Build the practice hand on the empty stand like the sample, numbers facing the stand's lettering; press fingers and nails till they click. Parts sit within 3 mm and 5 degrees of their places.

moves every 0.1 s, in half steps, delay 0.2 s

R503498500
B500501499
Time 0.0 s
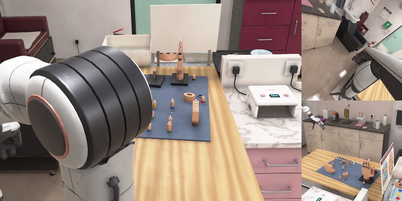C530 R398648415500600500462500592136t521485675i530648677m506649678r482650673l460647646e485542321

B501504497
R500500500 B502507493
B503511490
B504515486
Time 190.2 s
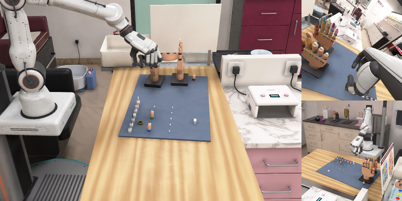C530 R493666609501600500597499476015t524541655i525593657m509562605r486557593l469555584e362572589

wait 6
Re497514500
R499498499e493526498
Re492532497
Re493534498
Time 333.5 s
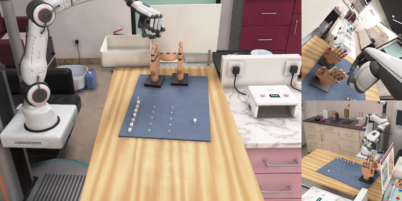C530 R502642644504597476595489471000t525555654i527574657m510564589r486561579l469559572e382594603

R496508501i501493496
R494516505501502501500t501507496
R496516504t501508496i501492496
R499512499
R499512496
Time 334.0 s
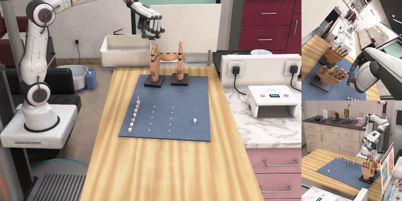C530 R501644644504597477595489471000t525556654i526574657m510564589r486561579l469559572e382594603

R500512497
R501510499
R503508497
R502506496
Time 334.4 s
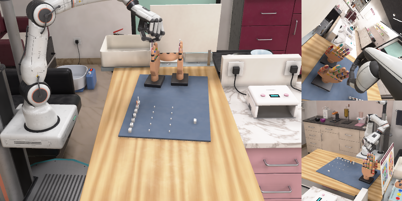C530 R501647644503597477595490471000t525556654i526574657m510564589r486561579l469559572e382594603

R500506497
R499506499
R496508498
Rt501509496i502491495
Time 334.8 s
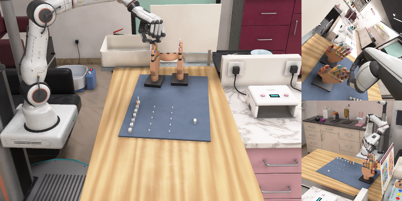C530 R502649644503597477595490470000t524556654i526574657m510564589r486561579l469559572e382595603

Rt501510495i502489494
R500504497t501511495
Rt502511495
hold
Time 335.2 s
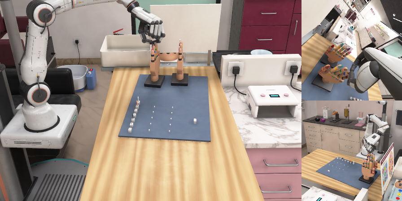C530 R501650644503597477595490471000t524556654i526574657m510564589r486561579l469559572e382594603

hold
R497502497t502508496i502492495
R497500497t501503499i501497499
R497498497t500499500i500501500
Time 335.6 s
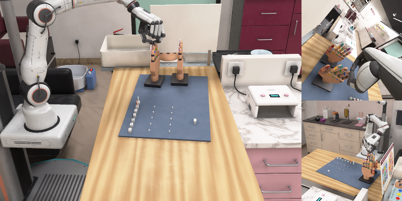C530 R502650644503597477595490471000t524556654i526574657m510564589r486561579l469559572e382594603

hold
R499494499t500498500i499502500
R500490497501500499500t500497500i500503500
R502486496504498499500t500494500i499507500m500499502r500499502l500499502
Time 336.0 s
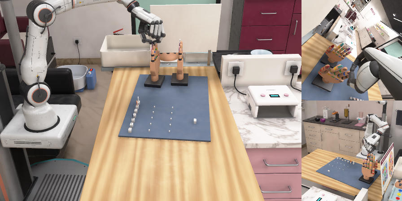C530 R501649644503597477595490471000t524555654i527576657m510564589r486561579l469559572e382594603

R506484495508496500500t500494500i499508499m500499508
R513488491517494504500t500497500m499499508r500497508l501497507
R519494488527492506500i500502500m499500509r500498506l501499504
R519498488528492504500m499500507r500496506l502497505
